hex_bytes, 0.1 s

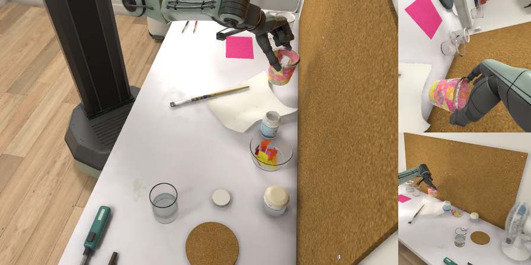R 269 628 848, 57 77 -29, 46 0 89, 63, tips 21 0 149, 20 111 150, 8 54 76, -14 51 68. Camera 786, 0 77 64, 100 -1 0

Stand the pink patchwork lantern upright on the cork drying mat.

79172F7628497FB858947800800800800800800800800800800800800
